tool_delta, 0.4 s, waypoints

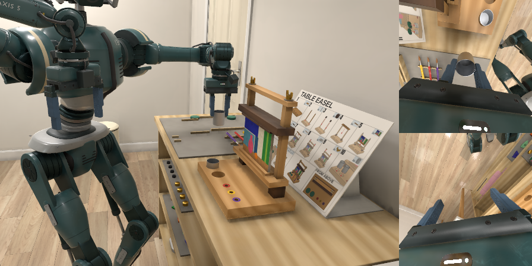R -274 217 701, 0 100 0, 49 0 87, 110. L 80 294 1072, 0 100 0, -98 0 -19, 40. Base. Camera 483, 1 33 94, 100 -4 0

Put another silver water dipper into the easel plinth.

R500500500500500500500 L617536519499500495490 B500500500
